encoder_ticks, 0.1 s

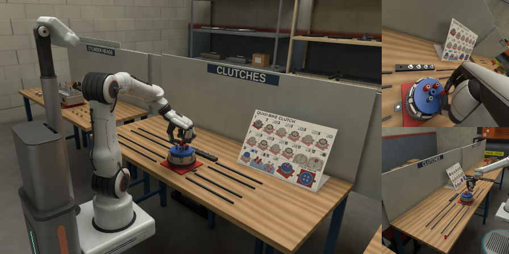R joints -30 -8 121 -60 72 69, 505 116 129, -1 -1 -100, 75 -66 0, 4, tips 25 48 154, 25 83 156, 9 64 89, -14 60 79, -31 60 72. Torso joints 389. Base. Camera -380 -932 755, 62 69 -36, 75 -66 2
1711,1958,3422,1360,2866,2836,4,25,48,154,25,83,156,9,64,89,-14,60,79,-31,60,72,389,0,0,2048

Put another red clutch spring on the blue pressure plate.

1712,1966,3424,1359,2857,2846,0,26,56,150,27,75,152,9,63,89,-14,61,79,-31,60,72,389,0,0,2048
